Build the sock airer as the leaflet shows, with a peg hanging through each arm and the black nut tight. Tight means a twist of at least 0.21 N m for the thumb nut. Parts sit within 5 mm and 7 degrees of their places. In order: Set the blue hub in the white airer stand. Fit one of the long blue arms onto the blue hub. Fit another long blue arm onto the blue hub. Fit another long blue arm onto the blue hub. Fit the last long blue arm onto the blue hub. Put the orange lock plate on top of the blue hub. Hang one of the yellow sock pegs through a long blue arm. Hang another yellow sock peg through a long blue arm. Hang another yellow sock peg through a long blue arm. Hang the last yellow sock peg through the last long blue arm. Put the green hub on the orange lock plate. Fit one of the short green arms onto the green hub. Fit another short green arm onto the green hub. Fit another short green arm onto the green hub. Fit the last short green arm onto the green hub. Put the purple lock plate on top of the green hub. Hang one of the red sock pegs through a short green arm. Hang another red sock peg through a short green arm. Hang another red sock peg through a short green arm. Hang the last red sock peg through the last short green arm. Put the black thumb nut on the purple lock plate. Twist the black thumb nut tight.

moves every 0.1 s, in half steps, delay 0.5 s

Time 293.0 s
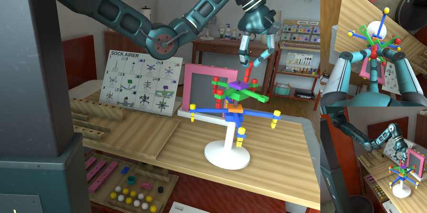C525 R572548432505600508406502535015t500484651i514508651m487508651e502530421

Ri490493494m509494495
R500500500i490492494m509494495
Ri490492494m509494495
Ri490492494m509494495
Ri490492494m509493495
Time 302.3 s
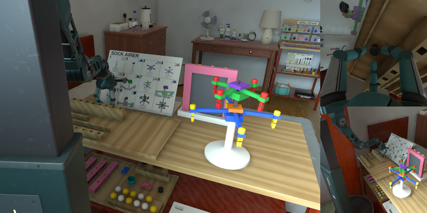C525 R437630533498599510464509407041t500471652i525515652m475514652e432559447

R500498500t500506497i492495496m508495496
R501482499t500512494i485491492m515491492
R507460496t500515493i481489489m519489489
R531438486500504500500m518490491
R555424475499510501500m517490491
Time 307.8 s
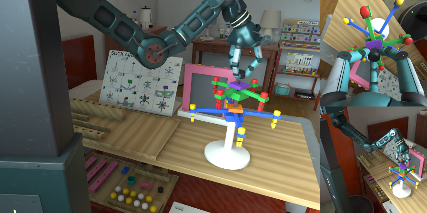C525 R569559444508600503401508513024t500480651i519511652m482510651e494539426

Rm518492491
R500500500t500512494i482489490m517493492
R500506500t500511495i484490491m515494493
R500512500t500510496i485491492m514494494
R500514500t500509496i486491492m513495494
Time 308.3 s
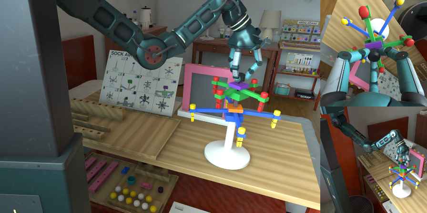C525 R569561444508600502401508513024t500480651i519511652m482510651e494539426

R500510500500504500500i486491493m513495495
R500504500500520500500i487492493m512495495
R500502500500540500500t500508497m512495495
R501502501500570500500i487492494m512496495
R501502501500596500500i487492494m512496495
R501502501500608500500i487492494m512496495
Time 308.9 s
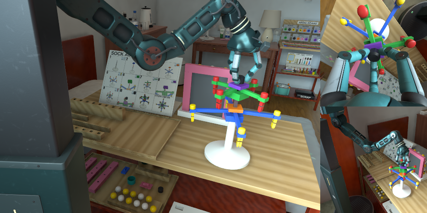C525 R569563444508600502401508513025t500480652i519511652m482510652e493540426

R501502501500606500500i487492494m512496495
R500502500499594501500i487492494m512496496
R501502501499580501500i488492494m511496496
R501500501500568500500i487492494m512496495
R500500500500542500500i488492494m511496495
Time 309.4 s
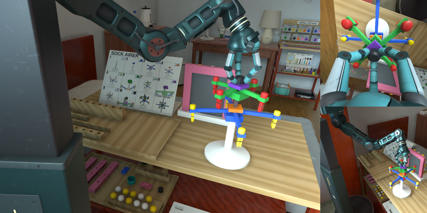C525 R569563444508600498425507566025t500480652i519511652m482510652e495535431

R500500500500516500500i487492494m511496496
Ri487492494m511496496
Rm511496495
Rt500506497i490494495m509497496
R500502500500496500500t500502499i497498499m503499499
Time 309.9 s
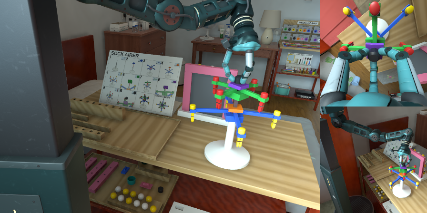C525 R569563444504600493491507599025t500480652i519511652m482510652e504515438

R500502500500490500500t500499500i501500500m499500500
R500500500499478501500t500499500i501501500
R500500500500464503500t500498500i501501500m498501500
R499500501500442503500t500498500i502501500m498501500
R500500500498422504500t500497500i502501500m498501500
R499498499500414506500t500498500
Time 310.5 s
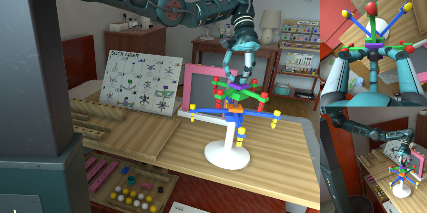C525 R569563444504600493493507599026t500480652i519511652m482511652e505512438

R499498499501412504500
R499500499502412506500t500499500m499501500
R499500499502412506500t500499500
R500498500502412506500t500499500
R501498499502418506500t500499500
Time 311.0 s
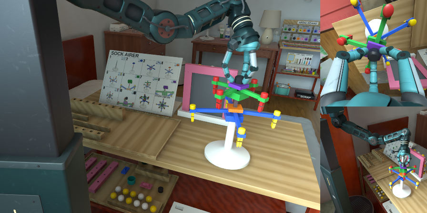C525 R569563444504600494452507587033t500476652i522513652m479512652e500525436

R501498499503448503500
R499500499501480501500
hold
Rm499500500
hold
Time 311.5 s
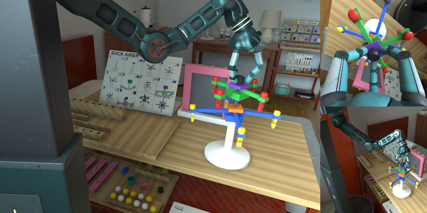C525 R568563444502600499403502525035t500474652i523513652m478513652e496536428

hold
R500500500500506500500t500505500i495497500m505497500
R500500500500510500500t500510500i491495500m509495500
R500500500500520500500t500502500i496498499m504498499
R500500500500538500500t500504498i492496496m507496497
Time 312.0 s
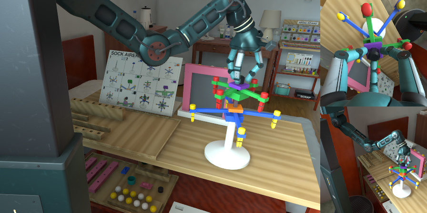C525 R568563444500600500400500501036t500474652i523513652m477513652e496537426

R499500501500570500500t500505497i491495495m507496496
R499500501500600500500t500508497i491494496m509495496
R499500501500616500500i490494496
R499498501499618501500t500509497i489493495m510494496
R499498501499604501500t500509496i488493494m511493495
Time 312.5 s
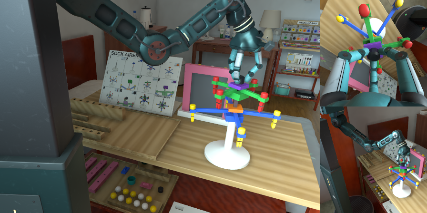C525 R569563444500600500400500509027t500478653i519511653m481511653e496536426

R499498501500590500500
R499498501500576500500t500509496
R499498501500544500500i488492494
R499498501500516500500
hold
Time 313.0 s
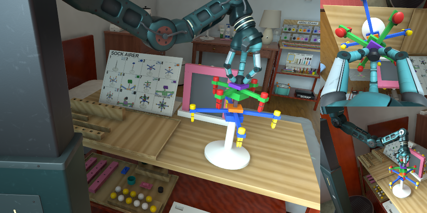C525 R569563444500600500443500582026t500479652i518511652m482510652e501526433

hold
R499498501500494500500t500507497i491495496m508495496
R499498501500490500500t500502499i497498499m502499499
R499498501500480500500t500499500i501500500m499500500
R499498501500462500500t500499500i501501500m499501500
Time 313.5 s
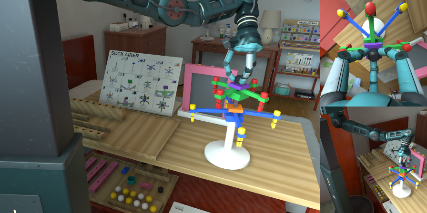C525 R569563444500600500494500600025t500479652i518511652m482510652e507511436

R500500503500428500500t500498500i502501500m499501500
R499500501500398500500t500498500m498501500
R499500499500384500500t500498500i502501500
R500500497500382500500
R500500497500382500500
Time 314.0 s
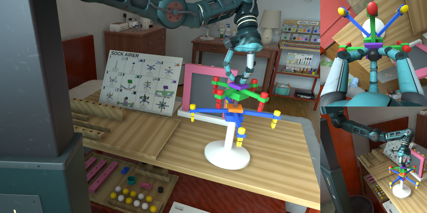C525 R569563444500600500486500599028t500478652i519511653m481511652e506513436

R500500497501390499500i501501500m498501500
R500500497500432497500t500499500
R499500499
R499500501500496500500
hold
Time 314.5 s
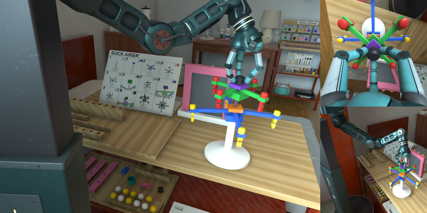C525 R568563445499600500414499552033t500474652i522513653m479512652e498532431

hold
R499500499500504500500t500502500i497498500m502499500
R499500499500510500500t500508500i495497500m507496500
R500500500500522500500t500510500m504497500
R500500500500538500500t500502500i495497500m505497500
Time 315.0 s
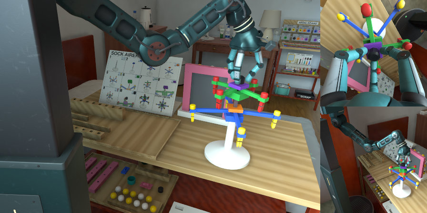C525 R568563444501600500400501501036t500474652i523513653m477513652e496537426

R499500501500570503500t500502499i496498499m503498499
R499500501500600503500t500505497i491495496m508495496
R500502503500616500500t500510496i488493494m512493494
R500500503499616499500t500510495i487492493m513493493
R500498503497604500500t500510496
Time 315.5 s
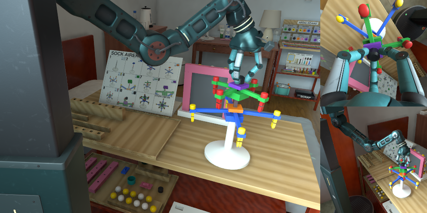C525 R568563444500600500400500506029t500478653i520512653m481511653e496537426

R500498503499590501500
R500498503500576500500
R501498501500546500500
hold
R501498501500502500500
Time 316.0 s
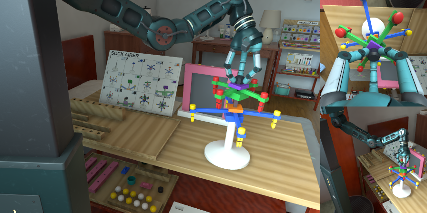C525 R568563444500600501443499582025t500479652i518511653m482510652e501526433

hold
Rt500507497i491495496m509495496
R500498503500494500500t500502499i497498499m503498499
R500498503500488500500t500499500i501500500m499500500
R500500503500478500500t500499500i501501500m499501500
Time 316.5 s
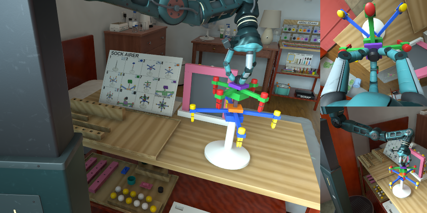C525 R568563444500600500494500600025t500479652i518511653m482510652e507510436

R500500503500460500500t500499500i501501500m498501500
R500500503501426499500t500498500i502501500m498501500
R500500500501396499500t500497500i503502500m497502500
R499502499500384500500t500498499
R497500497500382500500
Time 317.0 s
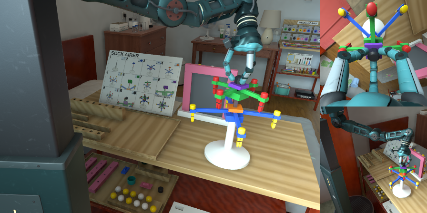C525 R568563444500600500488500599028t500477653i520511653m481511653e506511436

R497500497500382500500
R500498497499394499500
R503498497499434499500t500500501
hold
Ri500500499
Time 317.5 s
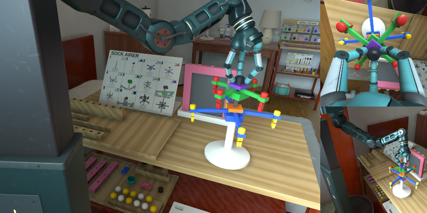C525 R568563445500600501419499559035t500474652i523513653m478513653e499529432

hold
hold
hold
R497500500
R497500500
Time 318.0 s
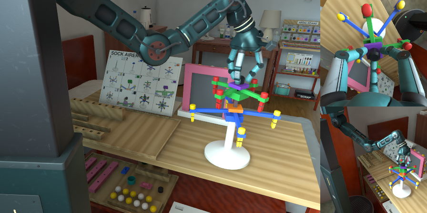C525 R569563444500600500400500501036t500474653i523513653m477513653e496537426

hold
hold
R500500500500504500500t500504500i498499501m503498500
R500500500500510500500t500506500i493496501m505497500
R500500500500520500500t500506500i491495500
R500500500500536500500t500506500i494497500m505497500
